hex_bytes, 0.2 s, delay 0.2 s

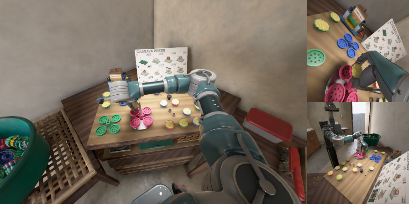R -113 448 400, 22 98 3, -14 0 99, 48, tips 15 15 124, 24 77 125, 7 78 125, -10 41 57, -22 41 52. Base. Head -28 46. Camera 553, 0 72 69, 100 0 0

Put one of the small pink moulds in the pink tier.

80880781B800800800A76800800800800800800800800800800800800800800800800800800800800
